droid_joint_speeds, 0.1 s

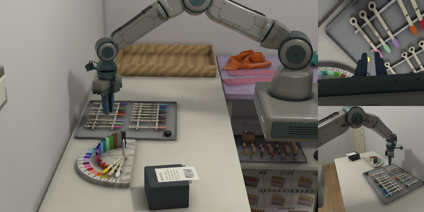R joints 7 60 23 67 -23 58 -132, 708 50 84, 0 0 -100, -51 -86 0, 15. Torso joints 534. Base. Camera 433 1792 806, 5 -93 -37, -100 -5 0

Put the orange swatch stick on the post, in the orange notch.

[0.44, 0.32, 0.24, -0.36, -0.29, 0.14, -1.54, 0.86, 0.000, 0.000, 0.000, 0.00]
